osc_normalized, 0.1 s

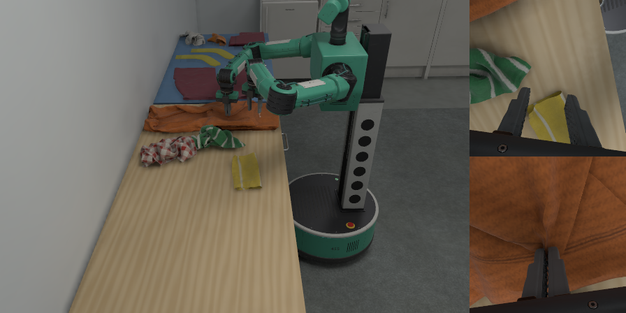R 579 -35 854, 0 1 -100, -98 21 0, 3. L 442 169 984, 1 0 -100, -87 50 -1, 41. Base. Camera 474 1891 1896, 3 -82 -57, -100 -2 -3

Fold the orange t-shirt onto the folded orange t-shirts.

[0.000, -0.002, -0.012, 0.000, 0.000, 0.000, 0.71, 0.000, 0.000, 0.000, 0.000, 0.000, 0.000, 0.26, 0.000, 0.000, 0.000]
